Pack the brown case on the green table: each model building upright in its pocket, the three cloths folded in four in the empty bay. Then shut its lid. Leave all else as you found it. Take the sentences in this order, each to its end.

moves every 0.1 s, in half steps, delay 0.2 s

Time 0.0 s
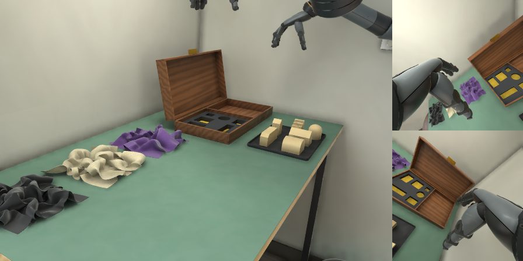C520 R590531590499600500416500554096t517487622i529606624m506607625r482607621e690515550 L511498511499600500584500446096t517513622i529394623m506393625r482393621e562489422

hold
R500502500 L500502500
R500510500e500510500 L500510500e500510500
R500520500e500522500 L500522500e500522500
R500532500e500534500 L500532500e500534500
R500538500e500540500 L500538500e500540500
R500548500e501542498 L500548500e501544498
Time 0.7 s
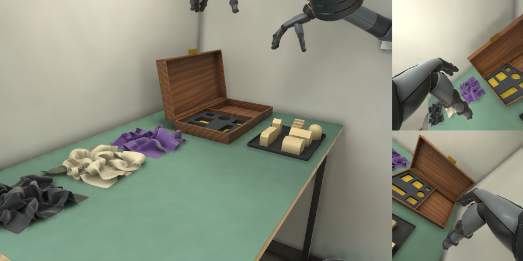C520 R590534590499600500416500554096t517487622i529606624m506607625r482607621e690517550 L511501511499600500584500446096t517513622i529394623m506393625r482393621e562491422

R500552500e504542497 L500552500e504544497
R500546500e503540499 L500546500e503542499
R500542500e500540500 L500542500e500542500
R500540500e500542500 L500540500e500540500
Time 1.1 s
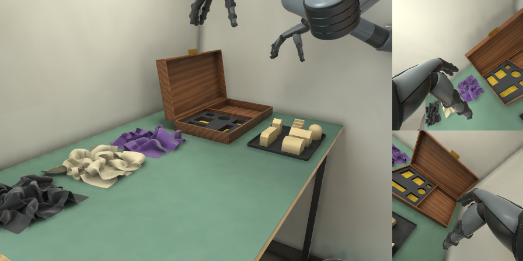C520 R590544590499600500416499554096t517487622i529606623m506607625r482607621e690526550 L511511511499600500584500446096t517513622i529394623m506393625r482393621e562500421

R500542500e500542500 L500540500e500542500
R500540500e500542500 L500538500e500542500
R501540498e500540500 L500540500e500540500
R501538498e500540500 L503540499e500540500
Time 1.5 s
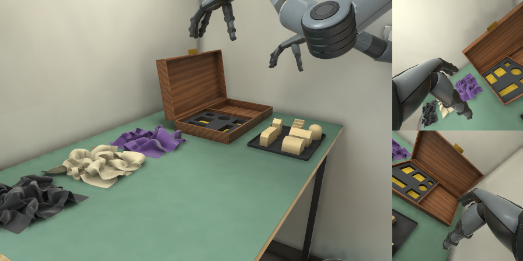C520 R590553590499600500416499554096t517487622i529606623m506607625r482607621e690535550 L511520511499600500584500446096t517513622i529394623m506393625r482393621e563509421

R502540501e500540500 L501540498e500540500
R502538501e500540500 L500538500e500540500
R500540500e500540500 L500540500e500540500
R500542500e500540500 L500540500e500540500
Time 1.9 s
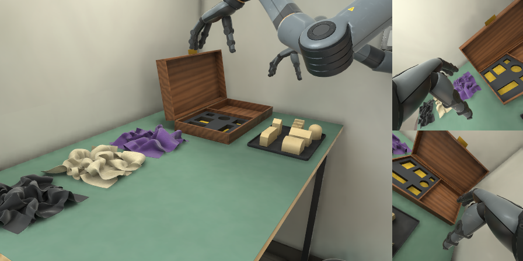C520 R590562590499600500416499554096t517487622i529606624m506607625r482607621e690544550 L511529511499600500584500446096t517513622i529394623m506393625r482393621e563518421

R500542500e500540500 L500540500e500540500
R500538500e500540500 L500538500e500540500
R500536500e499540502 L500538500e500540500
R500536500e499540502 L500538500e500540500
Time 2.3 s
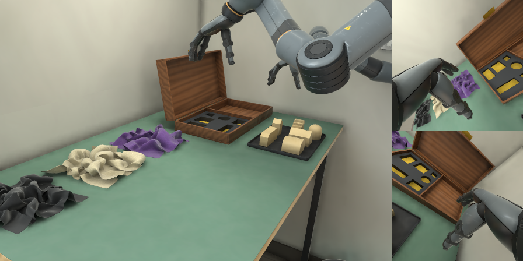C520 R590571590499600500416500554096t517487622i529606623m506607625r482607621e690553550 L511538511499600500584500446096t517513622i529394623m506393625r482393621e563527421

R500540500e500540500 L500538500e500540500
R500542500e500540500 L500540500e500540500
R500538500e500540500 L500538500e498540499
R500530500e496540503 L500530500e497538501
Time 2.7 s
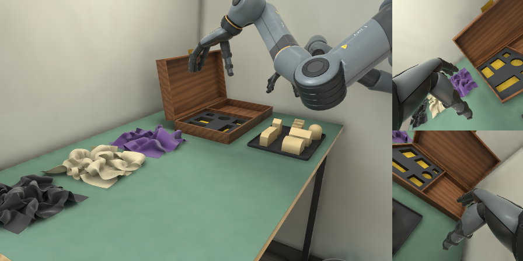C520 R590579590499600500416499554096t517487622i529606623m506607625r482607621e690561550 L511546511499600500584500446096t517513622i529394623m506393625r482393621e563536421

R500518500e496532503 L500518500e496528503
R500508500 L502510501
hold
hold
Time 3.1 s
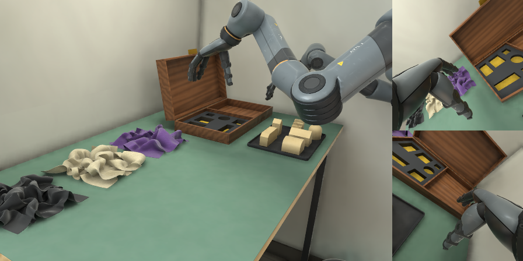C520 R590586590499600500416500554096t517487622i529606623m506607625r482607621e690570550 L511553511499600500584500446096t517513622i529394623m506393625r482393621e562543422

hold
hold
R500502500
hold
Lr501516502
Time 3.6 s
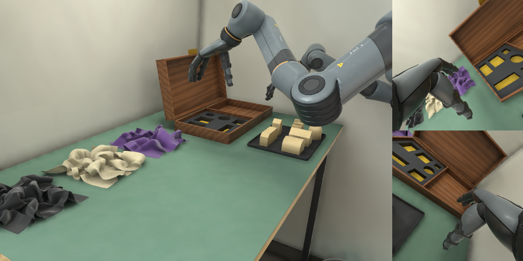C520 R590586590499600500416500554096t517487622i529606623m506607625r482607621e690570550 L511553511499600500584500446096t517513622i529394623m506393625r482393621e562544422

Lr504543493
Lr505562466
Lr503548449
Lr501523458
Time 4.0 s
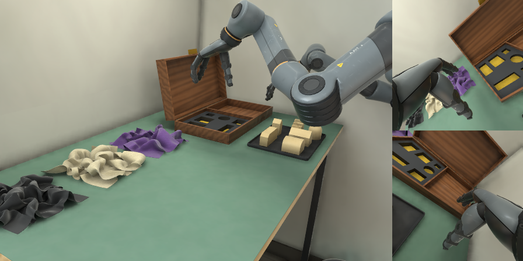C520 R590586590499600500416500554096t517487622i529606623m506607625r482607621e690570550 L511553511499600500584500446096t517513622i529394623m506393625r485424619e562544422

hold
Lr500501493
Lt500499501i500501501m500502500r500499495
L509502500t500495501i500504501m500505500
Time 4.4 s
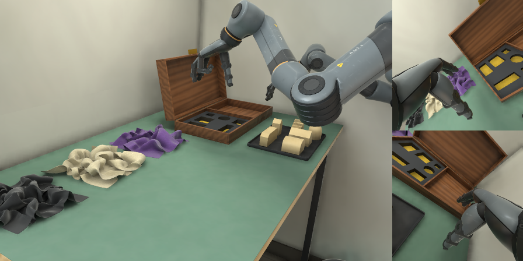C520 R590586590499600500416500554096t517487622i529606624m506607625r482607621e690570550 L511553511499600500584500446096t517513622i529394623m506393625r487461571e562544422

L521506503i500504501
L537512506t500496501i500503501m500504500
L550518510
L565522513
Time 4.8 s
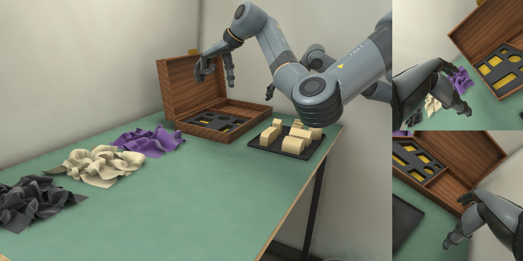C520 R590586590499600500416500554096t517487622i529606623m506607625r482607621e690570550 L514554512499600500584500446094t517508623i529398624m506398625r487459567e563544421

L575524513
L582526514
L583528517
L581528516
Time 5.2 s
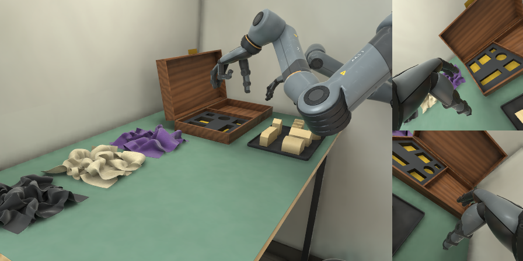C520 R590586590499600500416500554096t517487622i529606623m506607625r482607621e690570550 L529559515499600500584501446092t517507623i529399625m506399625r487459567e567548421

L579528515
L581526516
L581526516
L582528514
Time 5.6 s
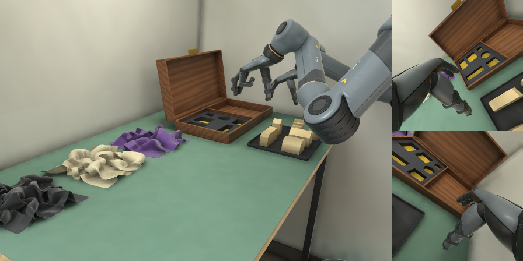C520 R590586590499600500416500554096t517487622i529606623m506607625r482607621e690570550 L547565518499600500584501446092t517507623i529399625m506399625r487459567e572554422

L581528516e517518515
L581526516501500498500e516516518
L581526516
L581528516
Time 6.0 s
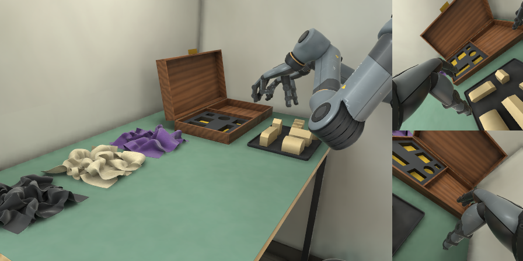C520 R590586590499600500416500554096t517487622i529606623m506607625r482607621e690570550 L565571522499600500584501446092t517507623i529399625m506399625r487459567e576558425

L581528516
L573524514
L561520511
L547516509
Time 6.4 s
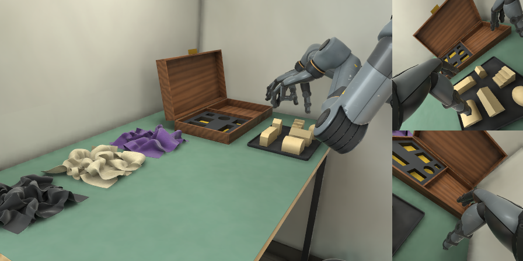C520 R590586590499600500416500554096t517487622i529606624m506607625r482607621e690570550 L582577525499600500584501446092t517507623i529399625m506399625r487459567e581562430

L532512506
L519506502
hold
hold
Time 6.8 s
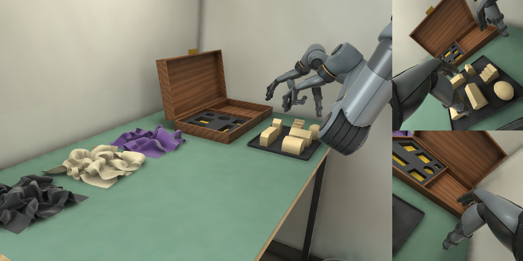C520 R590586590499600500416500554096t517487622i529606623m506607625r482607621e690570550 L591580527500600500584500446092t517507623i529399625m506399625r487459567e585565434

L500500500
Lt500498500i500501500m500502500
L500508500t500496501
L500520500t500499500m500501500
L499532502i500501500m500501500e498498490
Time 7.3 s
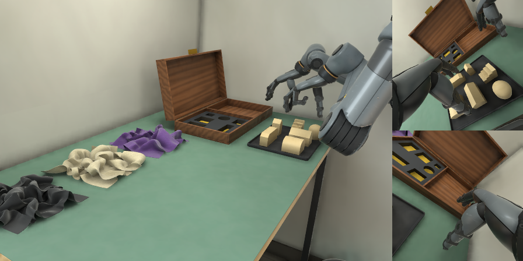C520 R590586590499600500416500554096t517487622i529606623m506607625r482607621e690570550 L592580527500600500584500446090t517506624i528400625m506400625r487459567e586565434

L499538502e497498488
L499542502500498500500e501500487
L500544500e504500486
L500546500
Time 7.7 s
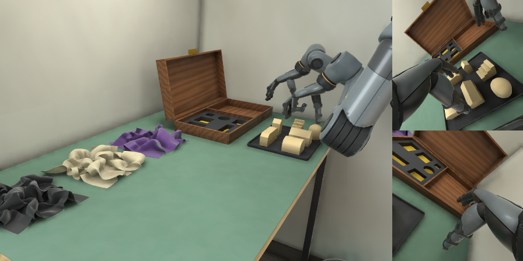C520 R590586590499600500416500554096t517487622i529606623m506607625r482607621e690570550 L592588527500600500584500446088t517506624i528401625m506401625r487459567e586565432

L500544500
L500536500
L499528502
L500516500500498500500
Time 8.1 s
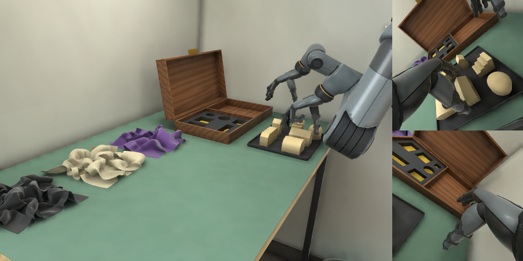C520 R590586590499600500416500554096t517487622i529606623m506607625r482607621e690570550 L592597527500600500585500447088t517506623i528401625m506401625r487459567e587565429

L502506501
hold
L500500500
Lt500498500m500502500
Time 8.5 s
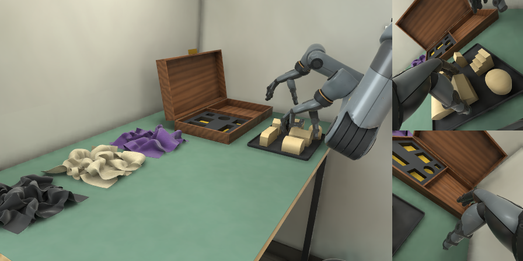C520 R590586590499600500416500554096t517487622i529606623m506607625r482607621e690570550 L592600527500600500585500448088t517506623i528401625m506401625r487459567e587565429

Lt500492500i499506500m500507500
Lt500488500i499511500m500512500
Lt500488500m500512500
Lt500488500i499509499m500512500
Lt500498500i500498500m500501500
